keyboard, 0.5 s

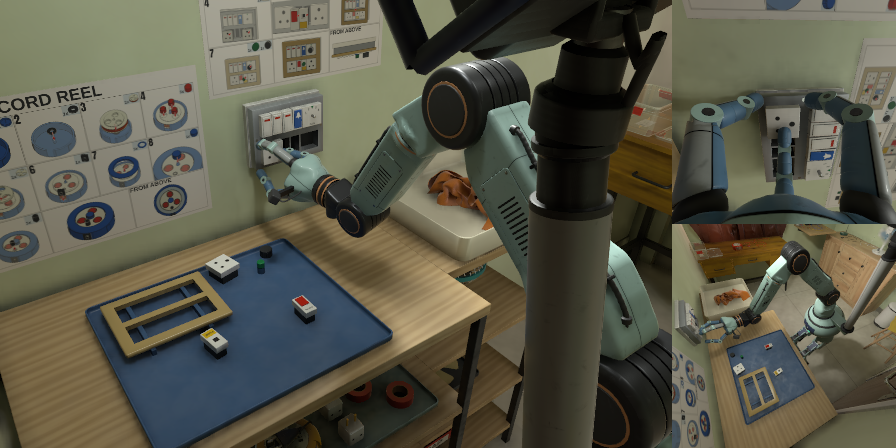R -128 483 1032, -73 -9 68, 39 -86 31, 49, tips 0 -35 147, 30 17 147, -24 15 144. Base. Camera 663, 1 53 85, 100 -1 0

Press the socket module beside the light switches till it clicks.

> d7 f1 s18 z29 thumb 0 -5 0 index 4 3 0 middle -14 7 -2 B 0 0 0.1
